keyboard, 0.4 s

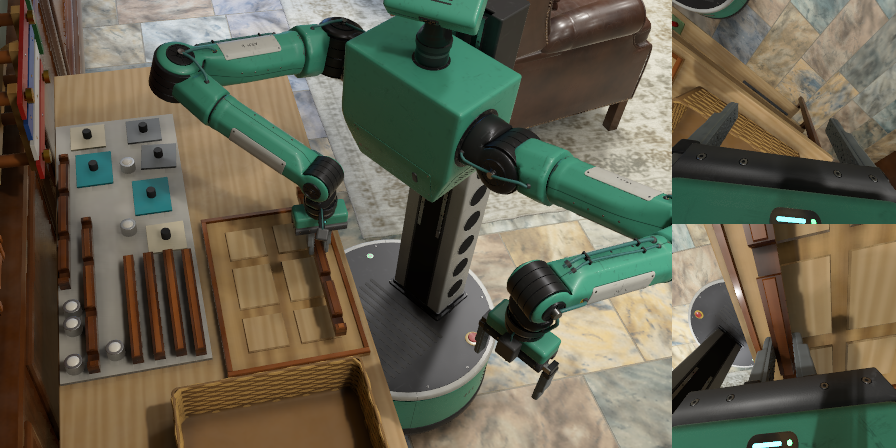R 24 1331 1150, -1 100 1, -97 0 -23, 21. L 342 1136 729, 0 100 0, 70 0 -72, 110. Base. Camera 2195, 4 74 67, 100 -5 0

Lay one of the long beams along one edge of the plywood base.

R> d18 f23 x21
